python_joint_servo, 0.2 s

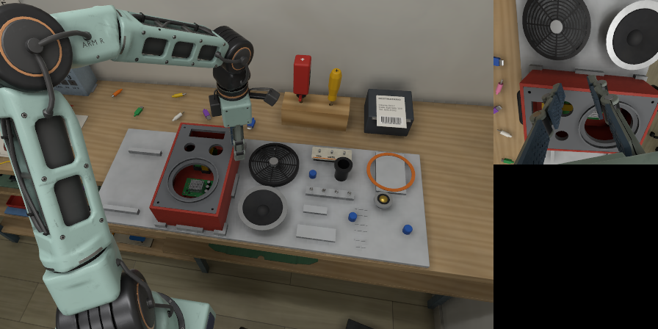R joints -27 35 -50 107 35 57 29, 480 -82 151, -2 6 -100, -94 -35 0, 39. Torso joints 397. Base. Camera -47 -259 862, 55 17 -82, 17 -98 -9
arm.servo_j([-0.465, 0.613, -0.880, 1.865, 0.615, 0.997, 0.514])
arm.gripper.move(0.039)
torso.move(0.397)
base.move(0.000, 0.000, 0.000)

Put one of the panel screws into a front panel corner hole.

arm.servo_j([-0.354, 0.636, -0.852, 1.850, 0.606, 0.980, 0.281])
arm.gripper.move(0.018)
